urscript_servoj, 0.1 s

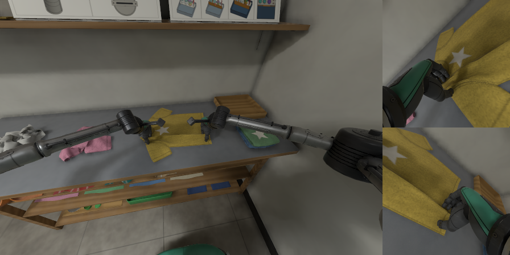R joints 76 46 -83 97 40 -61 63, 591 -159 816, 2 0 -100, 100 -1 2, 35, tips 15 12 124, 21 61 126, 4 63 125, -12 62 122, -27 72 110. L joints 80 39 -88 93 41 -62 65, 599 121 816, 1 1 -100, -100 2 -1, 30, tips 15 -23 124, 21 -70 126, 4 -65 125, -12 -61 122, -28 -65 109. Torso joints 226. Base. Head -9 34. Camera 149 -13 1283, 73 -12 -68, -15 -99 2
servoj([1.3202, 0.7997, -1.4513, 1.6971, 0.6901, -1.0724, 1.1046]) # right
rq_move(161) # right
set_thumb([0.015, 0.012, 0.124]) # right
set_index([0.021, 0.061, 0.126]) # right
set_middle([0.004, 0.063, 0.125]) # right
set_ring([-0.012, 0.062, 0.122]) # right
set_little([-0.027, 0.072, 0.110]) # right
servoj([1.3942, 0.6872, -1.5313, 1.6253, 0.7201, -1.0799, 1.1261]) # left
rq_move(176) # left
set_thumb([0.015, -0.023, 0.124]) # left
set_index([0.021, -0.070, 0.126]) # left
set_middle([0.004, -0.065, 0.125]) # left
set_ring([-0.012, -0.061, 0.122]) # left
set_little([-0.028, -0.065, 0.109]) # left
set_torso([0.226])
set_base([0.000, 0.000, 0.0000])
set_head([-0.1510, 0.5996])

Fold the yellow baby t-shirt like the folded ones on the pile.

servoj([1.3156, 0.7980, -1.4545, 1.6918, 0.6885, -1.0680, 1.1052]) # right
rq_move(180) # right
set_thumb([0.015, 0.013, 0.124]) # right
set_index([0.021, 0.055, 0.126]) # right
set_middle([0.004, 0.057, 0.125]) # right
set_ring([-0.012, 0.057, 0.122]) # right
set_little([-0.027, 0.068, 0.110]) # right
servoj([1.3899, 0.6818, -1.5350, 1.6155, 0.7248, -1.0786, 1.1222]) # left
rq_move(196) # left
set_thumb([0.015, -0.028, 0.124]) # left
set_index([0.021, -0.069, 0.125]) # left
set_middle([0.004, -0.060, 0.125]) # left
set_ring([-0.012, -0.056, 0.122]) # left
set_little([-0.028, -0.059, 0.109]) # left
set_base([0.000, 0.000, -0.0001])
set_head([-0.1535, 0.5996])
